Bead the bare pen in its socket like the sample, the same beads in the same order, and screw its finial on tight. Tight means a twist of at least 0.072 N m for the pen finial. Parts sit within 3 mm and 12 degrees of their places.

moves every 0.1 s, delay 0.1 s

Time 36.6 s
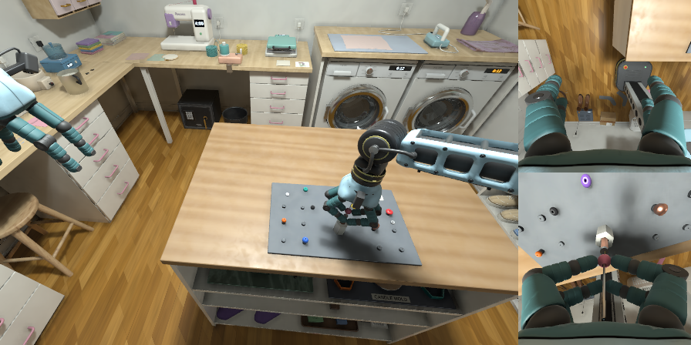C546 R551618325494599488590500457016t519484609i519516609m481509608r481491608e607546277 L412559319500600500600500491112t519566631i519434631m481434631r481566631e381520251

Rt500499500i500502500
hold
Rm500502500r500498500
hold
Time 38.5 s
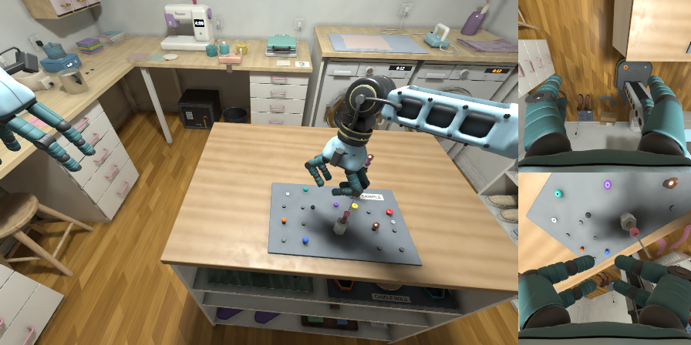C546 R537604338483597484566499425022t519481609i519519609m481519609r481481609e592543288 L412559319500600500600500491112t519566631i519434631m481434631r481566631e381520251

R463546535498533507500
R465544534499531507500
R467542532499529506500
R472538528500526506500
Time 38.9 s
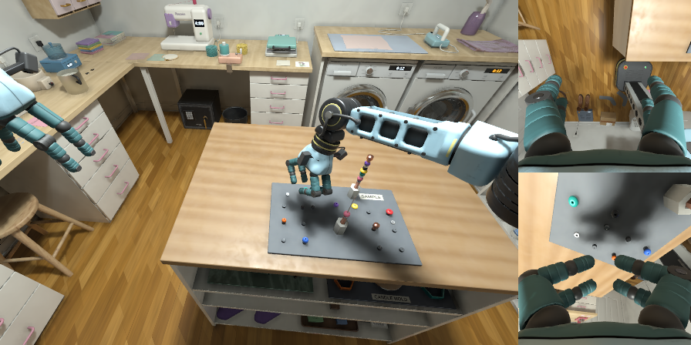C546 R526617349472595487539499408021t519481609i519519609m481519609r481481609e583551293 L412559319500600500600500491112t519566631i519434631m481434631r481566631e381520250

R477532523500522505500
R483525516501516504500
R489519510501511502500
R494513506501507501500
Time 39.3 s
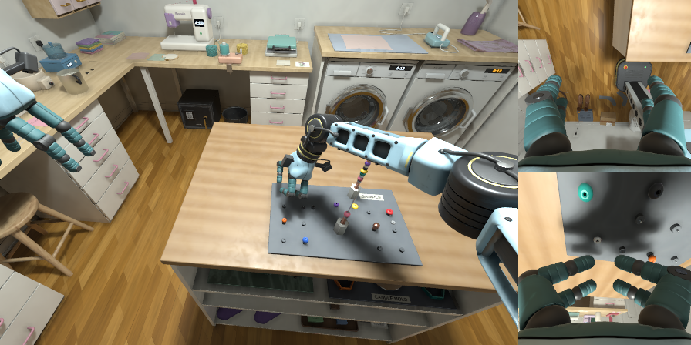C546 R516629358464593495513499401021t519481609i519519609m481519609r481481609e573559296 L412559319500600500600500491112t519566631i519434631m481434631r481566631e381520250

R498508503
hold
R501502499
hold
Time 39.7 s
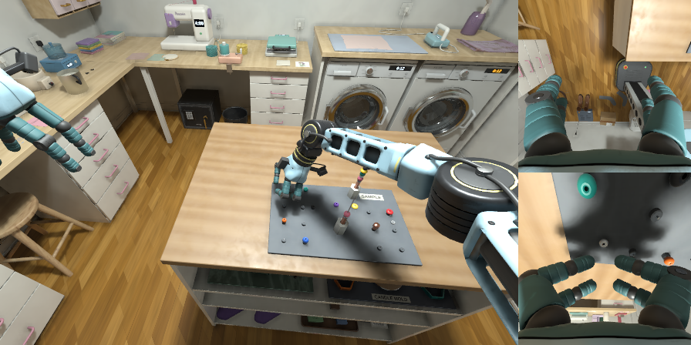C546 R515632359463593497508500400021t519481609i519519609m481519609r481481609e571561296 L412559319500600500600500491112t519566631i519434631m481434631r481566631e381520250

hold
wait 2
R502500499
R503502499
R503504499500500501500
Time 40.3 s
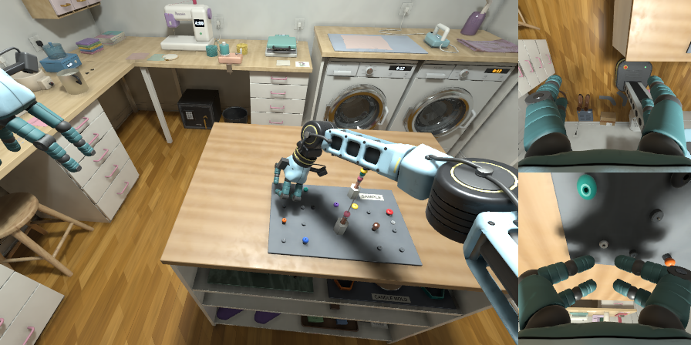C546 R515632359463593497508500400021t519481609i519519609m481519609r481481609e571561296 L412559319500600500600500491112t519566631i519434631m481434631r481566631e381520250

R503507499
R502509499
R501510498
R500509498
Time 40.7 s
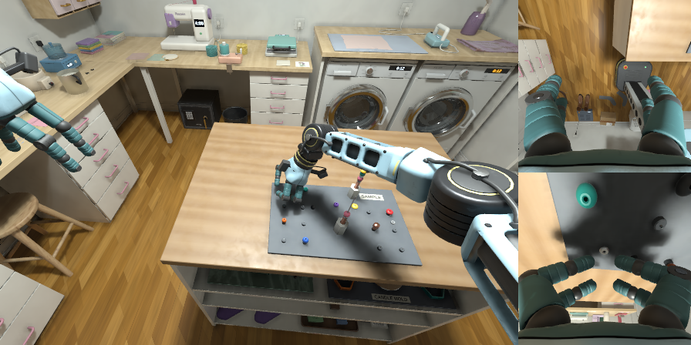C546 R516635359462593497508500400021t519481609i519519609m481519609r481481609e571563296 L412559319500600500600500491112t519566631i519434631m481434631r481566631e381520250

R500507498
R501505499
hold
R501501499
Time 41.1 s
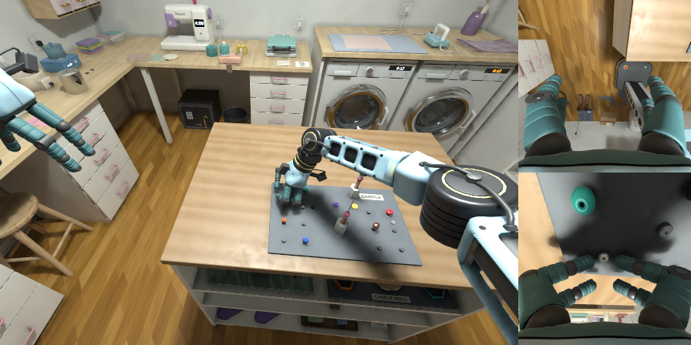C546 R516637359462593497508500400021t519481609i519519609m481519609r481481609e570564296 L412559319500600500600500491112t519566631i519434631m481434631r481566631e381520250

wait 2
R500498499
R500496499
R500497499
hold
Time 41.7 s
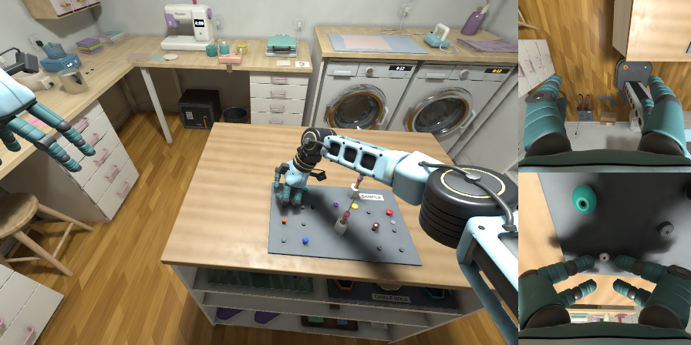C546 R516637360463593497508500400021t519481609i519519609m481519609r481481609e570564296 L412559319500600500600500491112t519566631i519434631m481434631r481566631e381520251

hold
Rt500505500i500495500m500495500r500505500
hold
Rt500505500i500495500m500495500r500505500
Rt500505500i500495500m500495500r500505500
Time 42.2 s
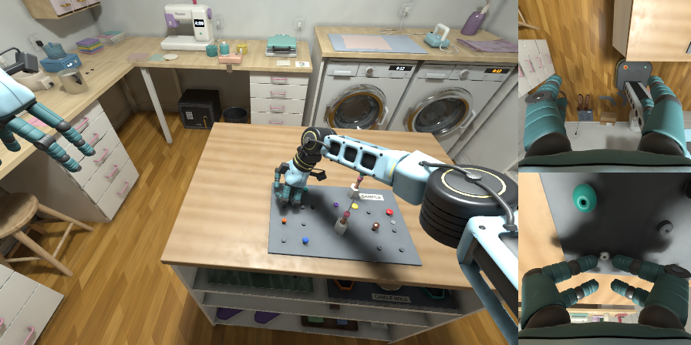C546 R516637359462593497508500400013t519486609i519515609m481514609r481486609e570564296 L412559319500600500600500491112t519566631i519434631m481434631r481566631e381520250

Rt500505500i500495500m500495500r500505500
Rt500505500i500495500m500495500r500505500
Rt500505500i500495500m500495500r500505500
Rt500505500i500495500m500495500r500505500
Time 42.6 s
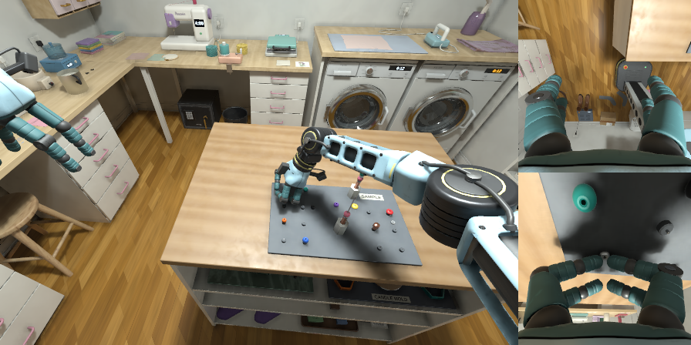C546 R516637359462593497508500400002t519491609i519510609m481509609r481491609e570564296 L412559319500600500600500491112t519566631i519434631m481434631r481566631e381520250

Rt500500499i500500501m500495500r500505500
Rt500502498i500497498m500499499r500501499
R501499499t500503497i500495496m500498497r500502497
R501497499
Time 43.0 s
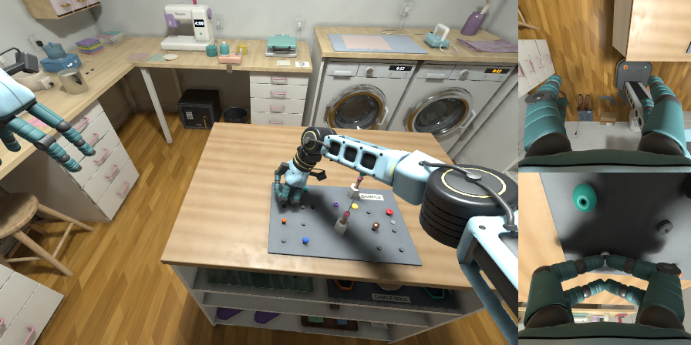C546 R516637360463593497508500400002t519492609i519510610m481507609r481493609e570564296 L412559319500600500600500491112t519566631i519434631m481434631r481566631e381520251

R501494499t500503498
R501488498
R501484498
R501486498
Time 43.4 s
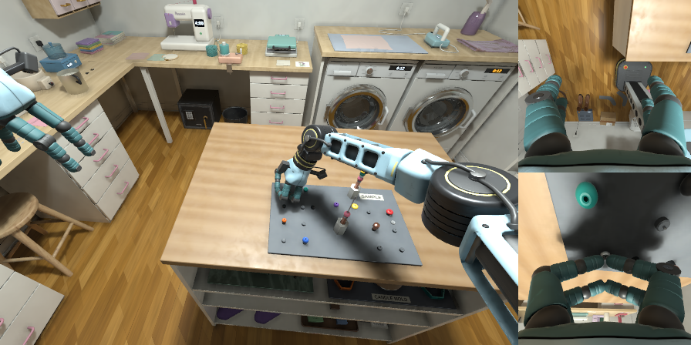C546 R516634359463593497508500400002t519492609i519510610m481506608r481494608e571562296 L412559319500600500600500491112t519566631i519434631m481434631r481566631e381520250

hold
hold
hold
hold
R501495499
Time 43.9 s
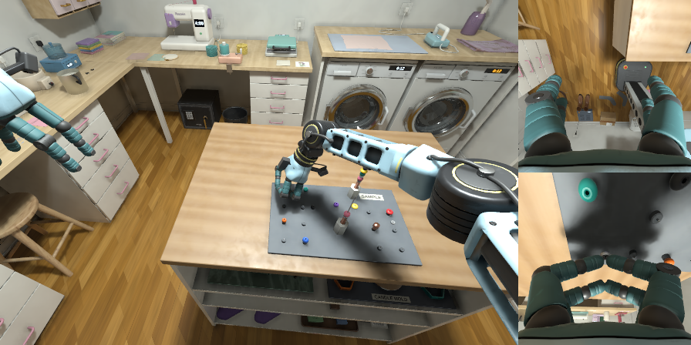C546 R516632359462593497508500400002t519492609i519510610m481506608r481494608e572561296 L412559319500600500600500491112t519566631i519434631m481434631r481566631e381520250

R502491498
R506487494
R511484488
R518478482
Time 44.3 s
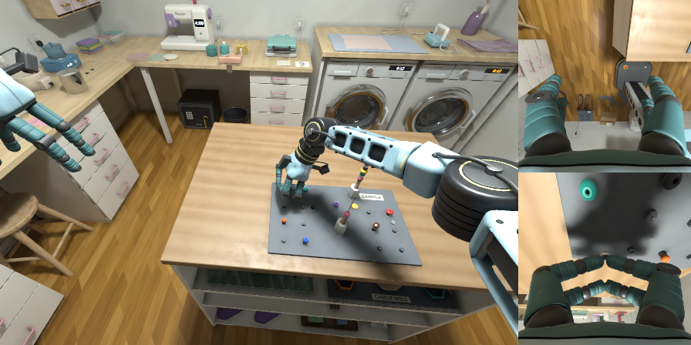C546 R517629358463593497508500400002t519492609i519510610m481506608r481494608e575559295 L412559319500600500600500491112t519566631i519434631m481434631r481566631e381520250

R524473477
R529468472500499500500
R532465469e543473480
R533462467e543475476
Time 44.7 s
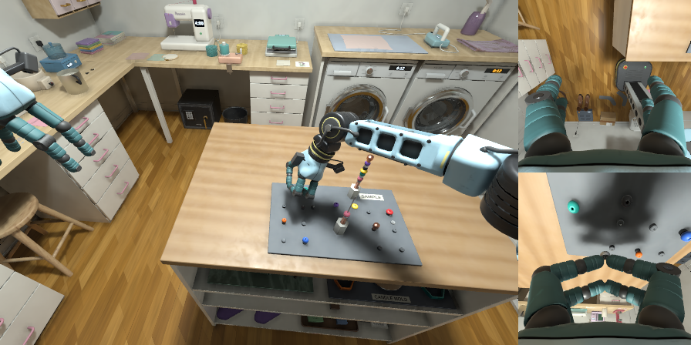C546 R525619350463593498508501400002t519492609i519510610m481506608r481494608e589551290 L412559319500600500600500491112t519566631i519434631m481434631r481566631e381521250

R534462466e541477473
R534461466
R534462467
R533464468
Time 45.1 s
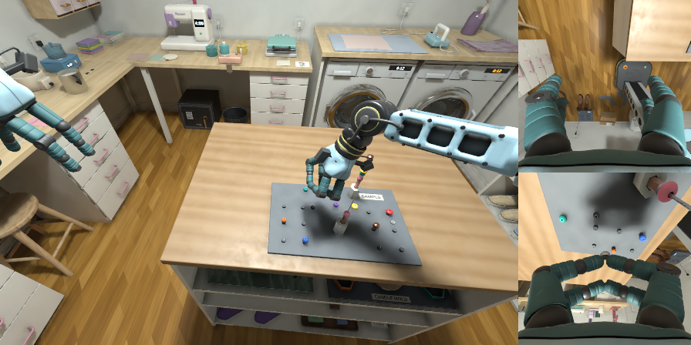C546 R536606340463593498508501400002t519492609i519510610m481506608r481494608e603544281 L412559319500600500600500491112t519566631i519434631m481434631r481566631e381520251

R530468471
R527474474t500502499i500495495
R522481478
R516489484
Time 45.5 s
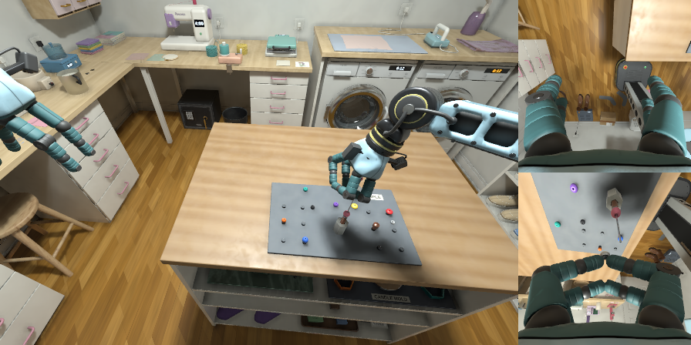C546 R545597331463593498509501400002t519491610i519509609m481506608r481494608e611541271 L412559319500600500600500491112t519566631i519434631m481434631r481566631e381520251

R511497490
R506501495
R503503497
hold
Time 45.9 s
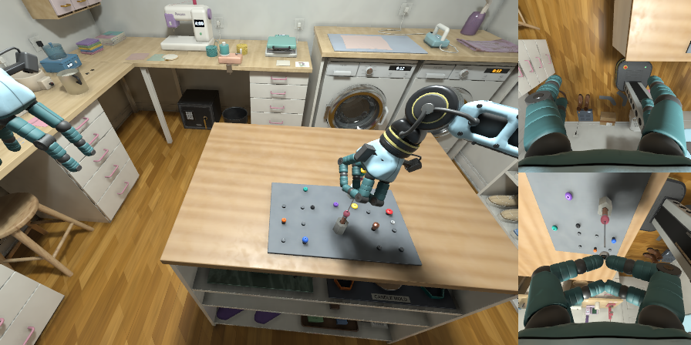C546 R548597329463593497509500400002t519491610i519509608m481506608r481494608e613542269 L412559319500600500600500491112t519566631i519434631m481434631r481566631e381520251

hold
Rt500503498i500496498
hold
hold
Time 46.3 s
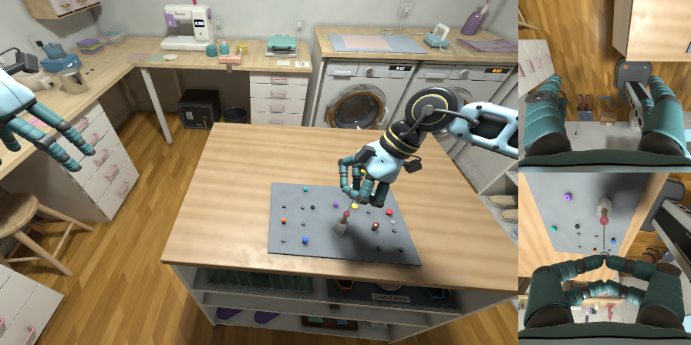C546 R548597329463593497509500400002t519491610i519509608m481506608r481494608e613542269 L412559319500600500600500491112t519566631i519434631m481434631r481566631e381520251

R501500499
R501502499
R501504499
R501505499
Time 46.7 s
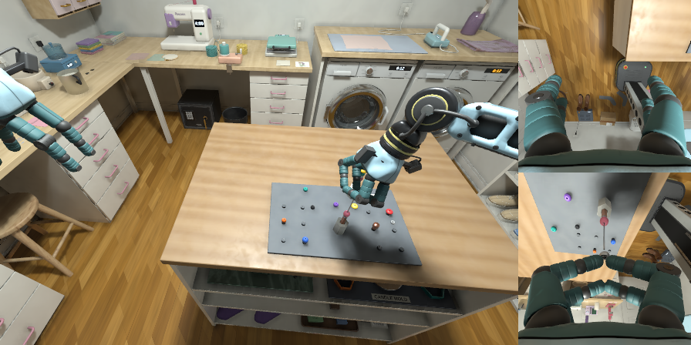C546 R548598329463593497509500400002t519491610i519509609m481506608r481494608e613542269 L412559319500600500600500491112t519566631i519434631m481434631r481566631e381520251

R501505499
R501506499
R500506499
R500506499t500504497
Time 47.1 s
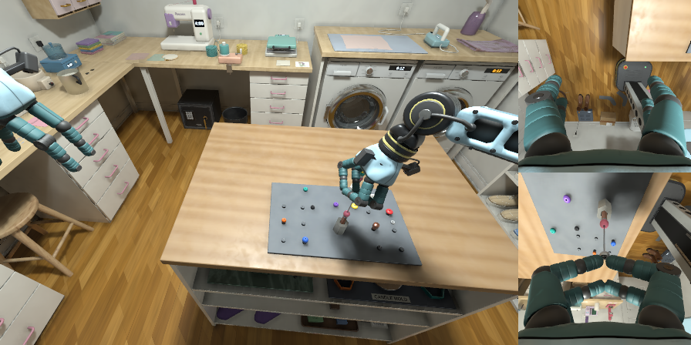C546 R548600329463593497509500400002t519491610i519509609m481506608r481494608e613543269 L412559319500600500600500491112t519566631i519434631m481434631r481566631e381520251

R500504498
hold
hold
hold
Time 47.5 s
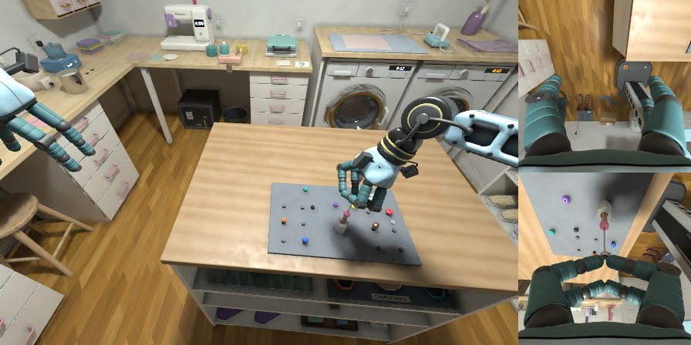C546 R548601329463593497509500400002t519491610i519509609m481506608r481494608e614543269 L412559319500600500600500491112t519566631i519434631m481434631r481566631e381520251

R500504499
R500510499
R500517499
R500522499
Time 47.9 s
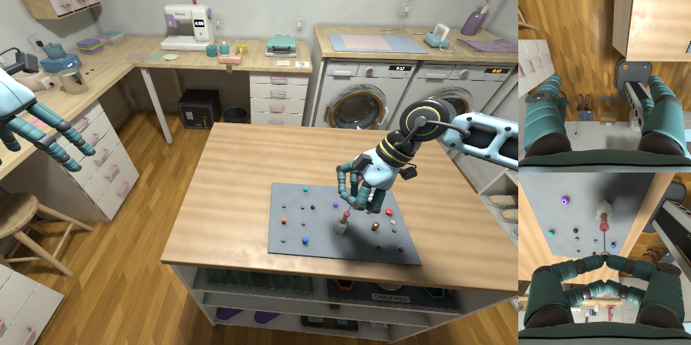C546 R548604329463593497509500400002t519492610i519509609m481506608r481494608e614544269 L412559319500600500600500491112t519566631i519434631m481434631r481566631e381520251

R500525499
R500525499
R500521499500501500500
R501517499
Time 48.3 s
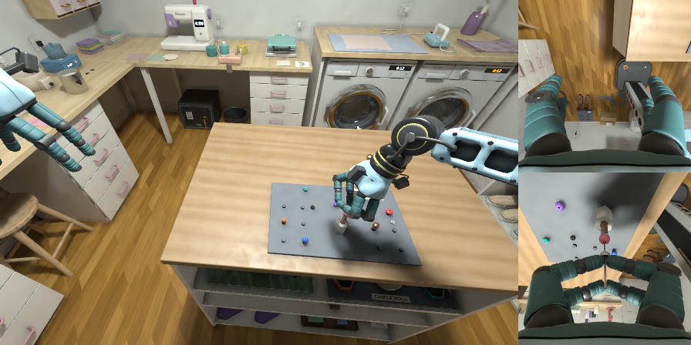C546 R548612329463593497509500400002t519492610i519509609m481506608r481494608e613547270 L412559319500600500600500491112t519566631i519434631m481434631r481566631e381520251

R501511499
R500507499
R500503499
hold
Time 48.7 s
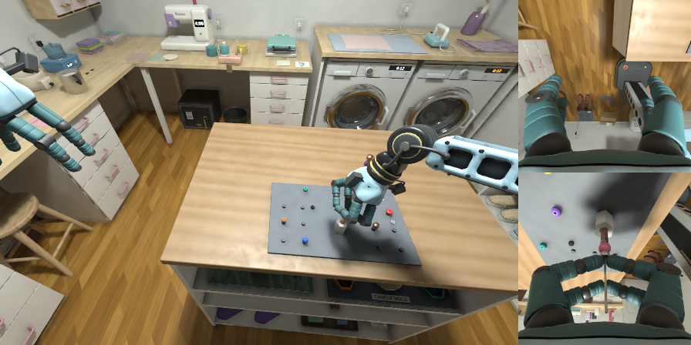C546 R548615329463593497508500400002t519492610i519509609m481506608r481494608e613548270 L412559319500600500600500491112t519566631i519434631m481434631r481566631e381520251

hold
hold
Rt500502499i500498499m500499500r500501500
Rt500501500i500501500m500499500r500499500
Rt500498500i500502500m500502500r500498500
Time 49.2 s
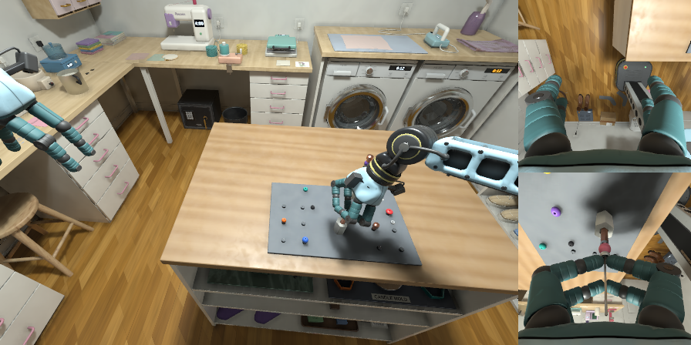C546 R548615329463593497508500400002t519492610i519510609m481507608r481493608e613548270 L412559319500600500600500491112t519566631i519434631m481434631r481566631e381520251

Rt500495500i500504500m500504500r500496500
Rt500489500i500509500m500511500r500490500
Rt500491500i500507500
Rm500508501r500492501
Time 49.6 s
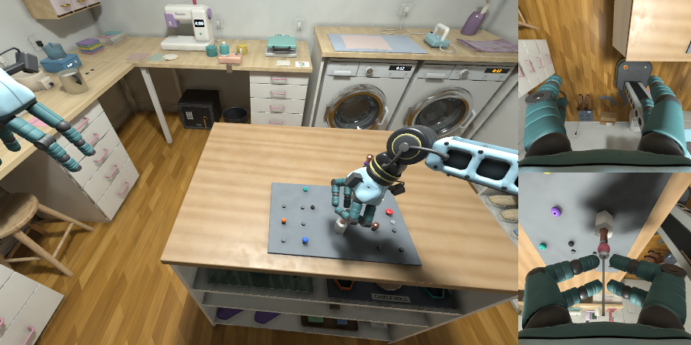C546 R548615329463593497508500400017t519483610i519516609m481514608r481486608e613548270 L412559319500600500600500491112t519566631i519434631m481434631r481566631e381520251

hold
hold
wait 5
R500496499
R500491499
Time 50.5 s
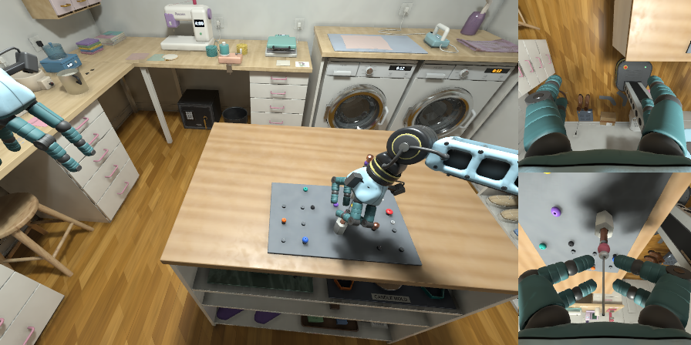C546 R548615329463593497508500400021t519481610i519518609m481518609r481482609e613548270 L412559319500600500600500491112t519566631i519434631m481434631r481566631e381520251

R500481499e500492499
R501471499e500487498
R501460498
R500450499
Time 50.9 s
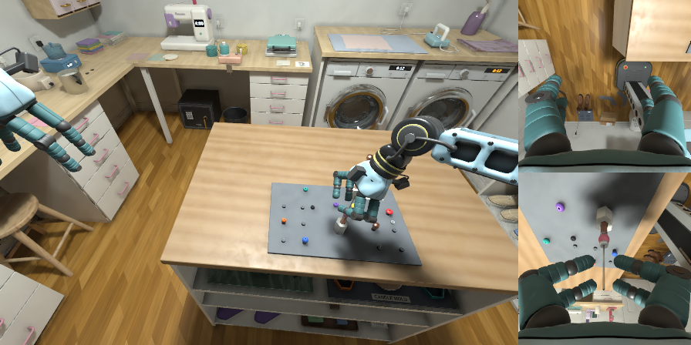C546 R548607329463593497508500400021t519481610i519518609m481518609r481482609e613545269 L412559319500600500600500491112t519566631i519434631m481434631r481566631e381520251

R496455505500501500500
R490472518500502500500
R484496531500504500500
R479519540500505500500
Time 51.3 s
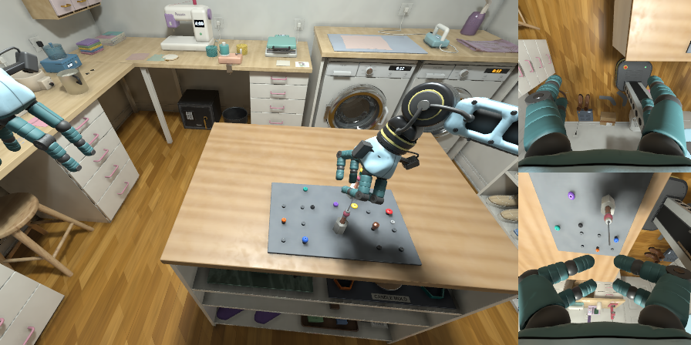C546 R546598333463593498507500400021t519481610i519518609m481518609r481482609e611544273 L412561318500600500600500492112t519566631i519434631m481434631r481566631e382523249

R477533544500506500500
R477541545501507500500
R477543545501507500500
R477544545501507500500
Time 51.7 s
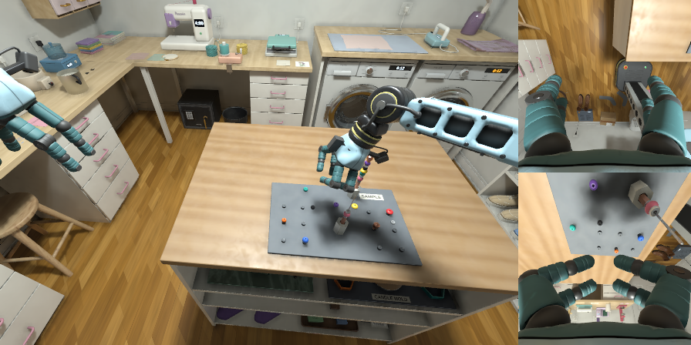C546 R538607349463593499499499400021t519481610i519518609m481518609r481482609e599546284 L412559319500600500600500491112t519566631i519434631m481434631r481566631e381520250

R478544542501507500500
R481544537502506500500
R486542528502505500500
R491538518
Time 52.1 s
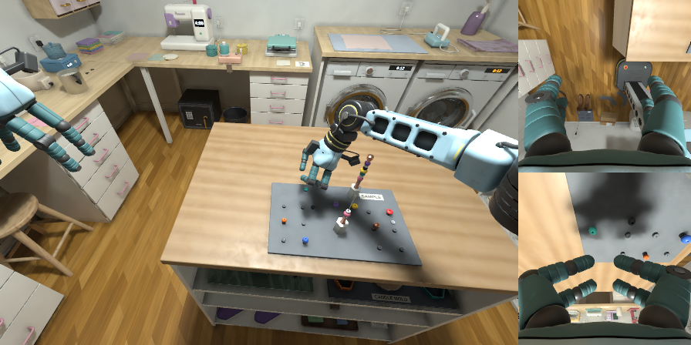C546 R531622362463593502493499400021t519481610i519518609m481518609r481482609e584555293 L411559319500600500600500491112t519566631i519434631m481434631r481566631e381520250

R496532508
R499524503
R501516500501501500500
R501509499
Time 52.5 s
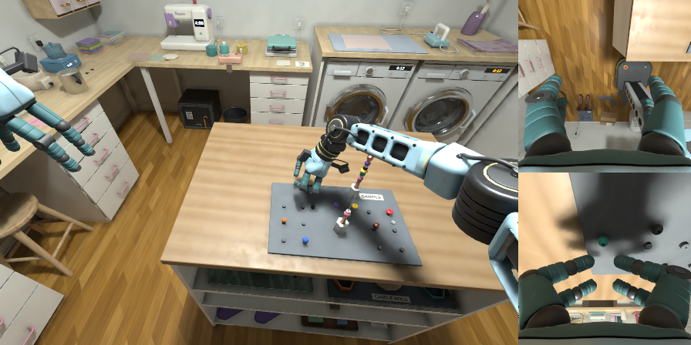C546 R530631364463593503491500400021t519481610i519518609m481518609r481482609e579560294 L412559319500600500600500491112t519566631i519434631m481434631r481566631e381520250

R501505499
hold
hold
hold
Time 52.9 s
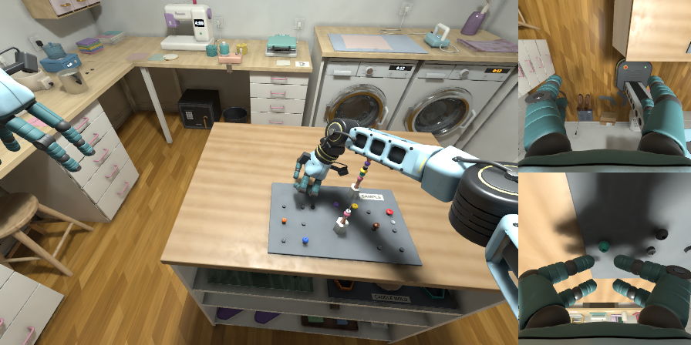C546 R530632364463593503491500400021t519481610i519518609m481518609r481482609e579561294 L412559319500600500600500491112t519566631i519434631m481434631r481566631e381520250

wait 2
R502503498
R503508499
R503511499
R502512499
R501510498
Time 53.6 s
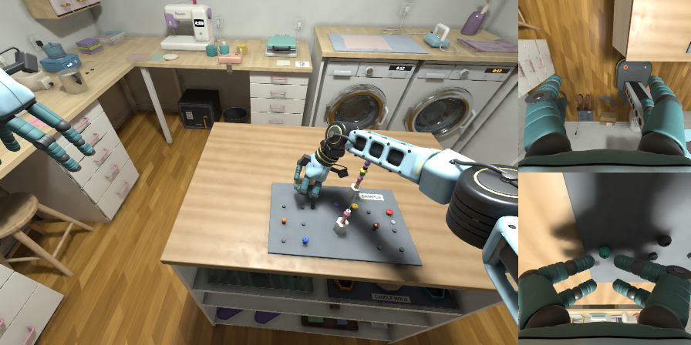C546 R531635365463593503491500400021t519481610i519518609m481518609r481482609e578562294 L412559319500600500600500491112t519566631i519434631m481434631r481566631e381520250

R501508498
hold
R501502499
hold
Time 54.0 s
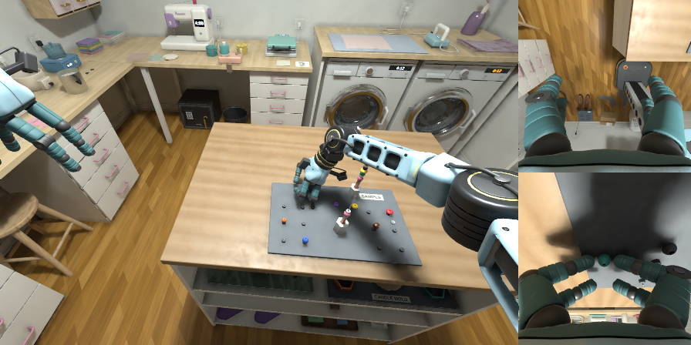C546 R531637364463593503491500400021t519481609i519518609m481518609r481482609e578563294 L412559319500600500600500491112t519566631i519434631m481434631r481566631e381520250

hold
hold
Rt500505500i500495500m500495500r500505500
hold
Rt500505500i500495500m500495500r500505500
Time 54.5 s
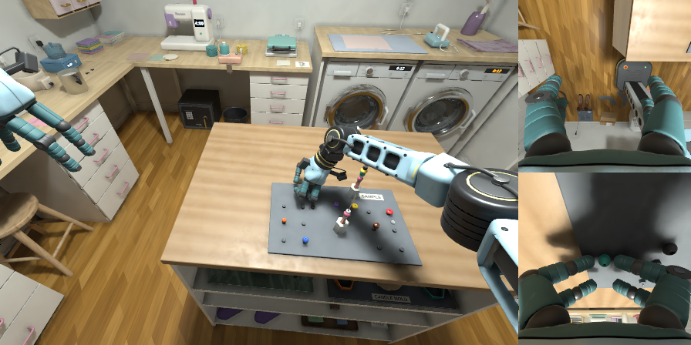C546 R531637365463593504491500400017t519483609i519516609m481516609r481483609e578564294 L412559319500600500600500491112t519566631i519434631m481434631r481566631e381520251

Rt500505500i500495500m500495500r500505500
Rt500503500i500497500m500495500r500505500
Rt500499500i500501500m500495500r500505500
Ri500501500m500495500r500505500
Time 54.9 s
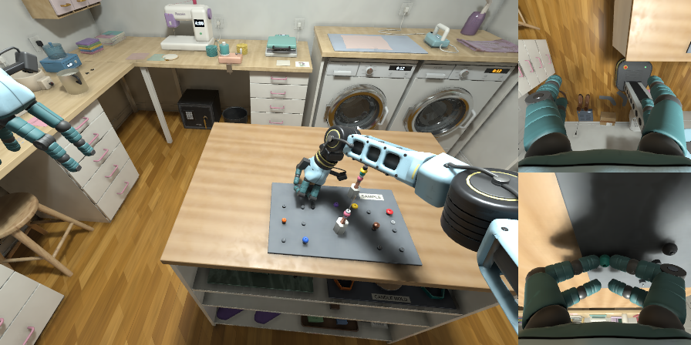C546 R531637365463593504491500400009t519487609i519513609m481511609r481488609e578563294 L412559319500600500600500491112t519566631i519434631m481434631r481566631e381520251

Rm500495500r500505500
Rm500497500r500503500
Rt500502499i500497498m500499498r500501498
Rt500503499i500496498m500498497r500502497
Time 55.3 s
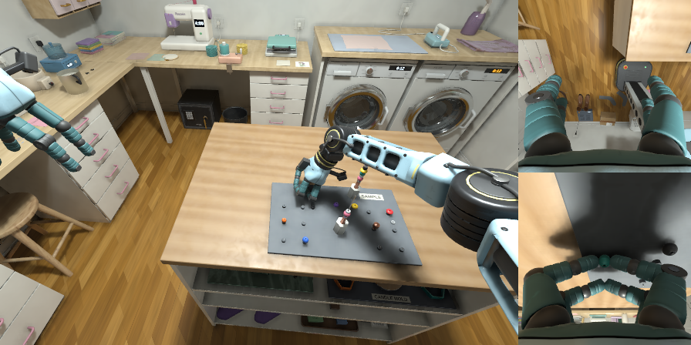C546 R531637365463593503491500400011t519486609i519513609m481507609r481493609e578564294 L412559319500600500600500491112t519566631i519434631m481434631r481566631e381520251

hold
R501498498
R501494498i500498500m500499500r500501500
R501488499
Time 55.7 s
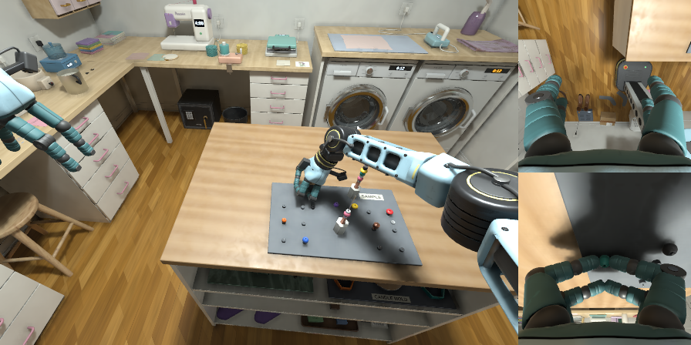C546 R531637364463593503491500400009t519487609i519513609m481506608r481493608e578563294 L412559319500600500600500491112t519566631i519434631m481434631r481566631e381520250

R501482499i500498499
R501475497
R502470494e511480498
R506463487
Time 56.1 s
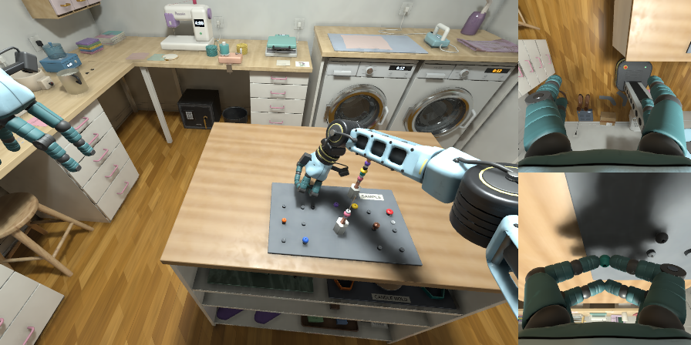C546 R531631364463593504491500400009t519487609i519513609m481507608r481493608e579561294 L412559319500600500600500491112t519566631i519434631m481434631r481566631e381520250

R512459477
R517457467
R521456459
R523457454i500497498m500499499r500501499
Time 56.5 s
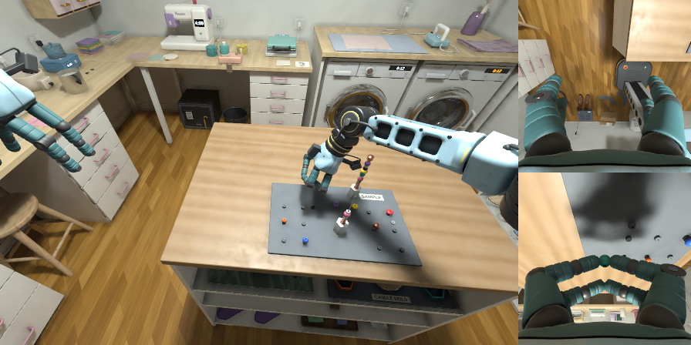C546 R535617355463593505490501400009t519487609i519513609m481507608r481493608e594549288 L412559319500600500600500491112t519566631i519434631m481434631r481566631e381521250

R525458452t500502499i500496497m500498498r500502498
R524460453
R523463455t500503499i500495497m500497498r500503498
R520468460i500496498
